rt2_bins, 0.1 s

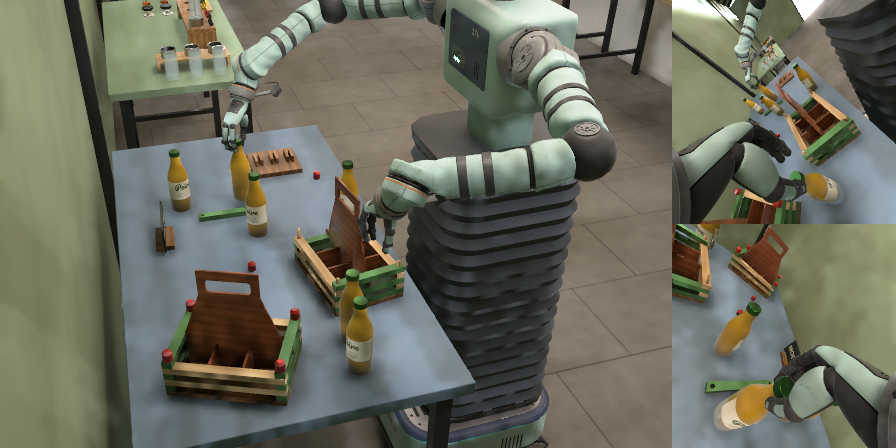R 560 -265 173, 0 0 -100, 72 70 0, 17, tips 14 24 104, 18 54 105, 4 53 105. L 402 348 243, 0 0 -100, -27 96 0, 34, tips 13 -16 105, 18 -62 106, 4 -63 106. Base. Camera 802 1418 1019, -24 -81 -54, -96 29 -1

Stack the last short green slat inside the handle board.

0 139 138 131 128 128 128 248 128 128 128 128 128 128 128 128 128 128 128 128 128 128 128 146 128 128 128 128 128 128 128 128 128 128 128 128
